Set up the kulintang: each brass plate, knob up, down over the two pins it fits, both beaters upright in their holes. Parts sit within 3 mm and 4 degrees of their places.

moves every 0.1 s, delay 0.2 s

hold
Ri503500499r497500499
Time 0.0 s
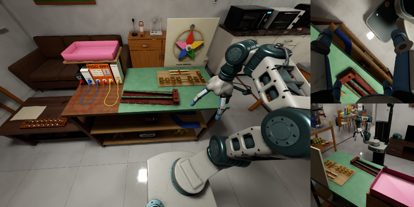C550 R571607345500600500400500492160t500407658i593500658m500593658r407500658e572550277

Ri511500495r489500495
Ri518500490r482500490
Ri521500487r479500487
hold
Ri512500491r488500491
Ri509500493r491500493
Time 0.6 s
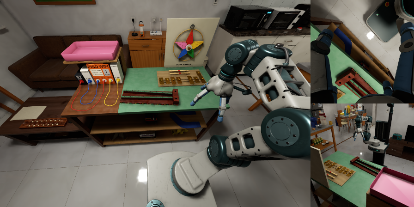C550 R571607345500600500400500492160t500407658i612500647m500593658r388500647e572550277

hold
Rt500501500i504500496m500499500r496500496
R500500503t500512500m500488500
R500500508i501500499r499500499
R500500508t500511499m500489499
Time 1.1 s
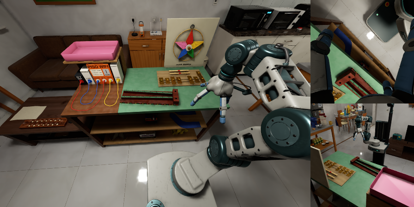C550 R571607346500600500400500492160t500410658i623500638m500590658r377500638e572550277

Rt500511499m500490499
R500499500t500512500m500489500
Rt500512500m500488500
Rt500513500m500488500
Rt500512500m500488500
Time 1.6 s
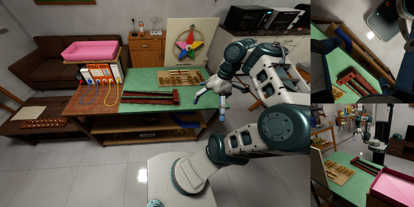C550 R571607348500600500400500492126t500429657i624500638m500573658r376500638e572550279

Rt500512500m500488500
R500496500t500512500m500488500e499496500
R500488500t500512500m500488500e499489500
R500480500t500512500m500488500e501481500
R500476500t500512500m500488500e503477500
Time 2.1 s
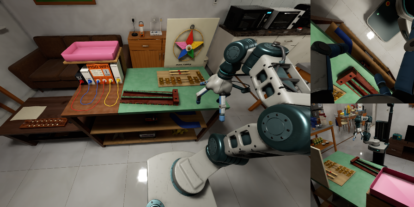C550 R571607348500600500400500492089t500448657i624500638m500556658r376500638e571551279

R500476500t500512500m500488500e502477500
R499480500t500512500m500487500e497479499
R500488500t500512500m500487500e497487500
Rt500511500m500487500e499495500
Rt500505500m500488500
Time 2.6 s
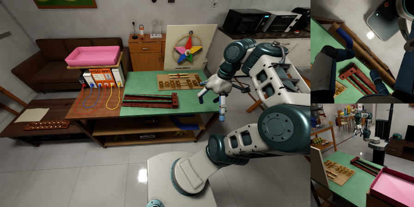C550 R571607348500600500400500492048t500469658i624500638m500536658r376500638e571550279

Rt500503500m500494500
Rm500498499
Rt500506498i498500502m500494497r502500502
Rt500501500i500500501m500498500r500500501 B500500498
Rt500502499i499500501m500495499r501500501 B500500493
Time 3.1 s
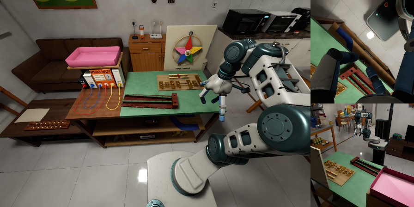C550 R571607348500600500400500492029t500477657i624500638m500525657r376500638e571550279

Rt500504498i495500505m500492497r505500505 B501500486
Rt500498501i501500499m500501501r499500499 B501500478
R500500500 B502500470
Ri503500497r497500497 B502500463
Rt500499500 B502500457
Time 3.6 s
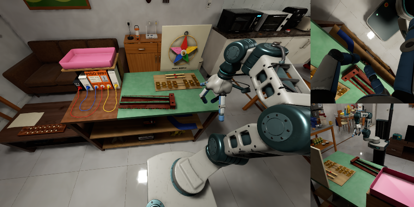C550 R571607348500600500400500492023t500478657i622500640m500520656r378500640e571550279

B502500451
B503500445
R501500500 B503500440
B504500436
B504500431
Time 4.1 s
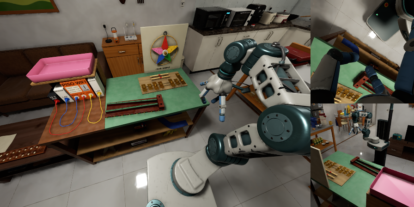C550 R571607348500600500400500492028t500476657i624500638m500523658r376500638e571550279

B504500427
B504500423
B504500421
B504500419
B504500418
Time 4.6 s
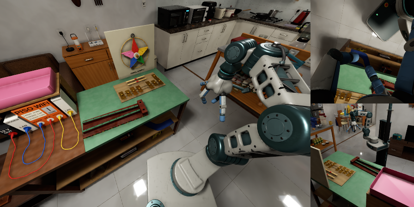C550 R571607348500600500400500492028t500476657i624500638m500523658r376500638e571550279

B505500417
B505500417
B504500417
B504500419
B504500422
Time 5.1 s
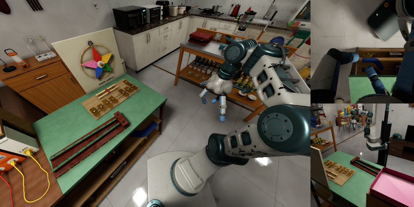C550 R571607348500600500400500492028t500476657i624500638m500523658r376500638e571550278

B504500425
B504500428
B504500432
B504500437
B503500442
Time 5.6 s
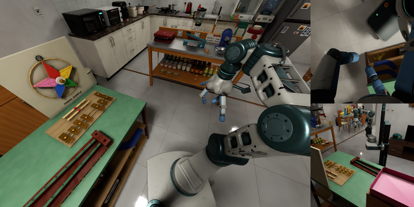C550 R571607348500600500400500492028t500476657i624500638m500523658r376500638e571550279

B503500448
B503500454
B502500461
B501500467
B501500475
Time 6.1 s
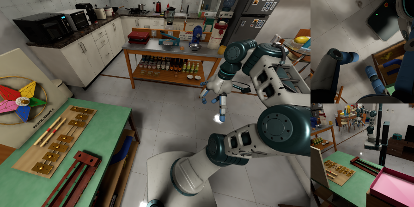C550 R571607348500600500400500492028t500476657i624500638m500523658r376500638e571550279

R499500500 B502500482
R498500501 B501500489
hold
B501500504
B504500513
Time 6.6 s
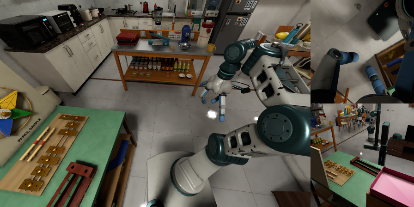C550 R571607348500600500400500492028t500476657i624500638m500523658r376500638e571550279

R500500501 B506500521
B508500528
B511500534
B513500541
R499500501 B515501547
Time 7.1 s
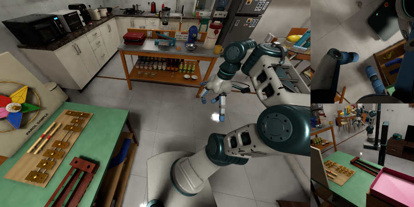C550 R571607348500600500400500492028t500476657i624500638m500523658r376500638e571550279

B516501554
B518501558
B520501563
B521501568
R499500501 B522501572
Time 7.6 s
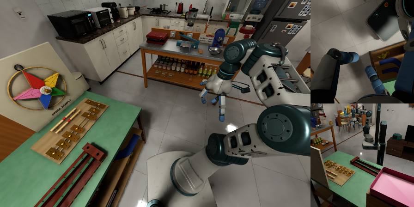C550 R571607348500600500400500492028t500476657i624500638m500523658r376500638e571550279

B524502575
B525502578
B525502579
B525502580
B525502581
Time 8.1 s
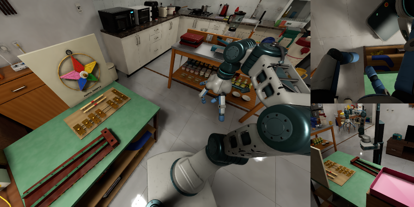C550 R571607348500600500400500492028t500476657i624500638m500523658r376500638e571550279

B525502581
B525502580
B525502579
B524502577
B523502573
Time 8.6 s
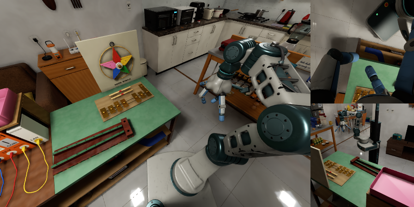C550 R571607348500600500400500492028t500476657i624500638m500523658r376500638e571550279

B522502569
B520502565
B519502561
B517502556
B516501549
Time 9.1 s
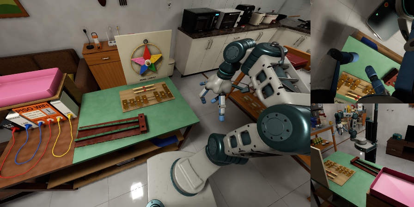C550 R571607348500600500400500492028t500476657i624500638m500523658r376500638e572550277

B514501543
B511501537
B509501531
R501500499 B507501524
B505501517
